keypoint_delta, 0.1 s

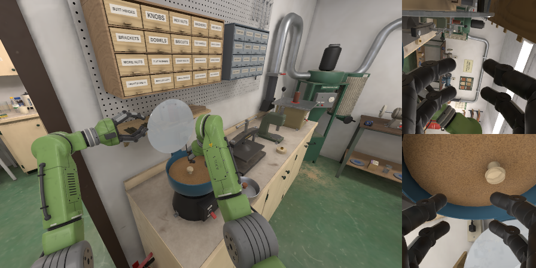R -5 409 576, -13 83 54, -97 1 -24, 46, tips 18 -31 146, 18 31 146, -18 31 146, -18 -32 146. L -231 232 544, 73 0 69, -7 -99 8, 28, tips 18 22 146, 18 -22 147, -18 -22 146, -18 22 147. Camera 730, 0 45 89, 100 0 0

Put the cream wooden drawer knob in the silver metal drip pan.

R466522494501500500492499497t500500500i500500500m500500500r500500500 L500500500t500501500i500499500m500500500r500501500
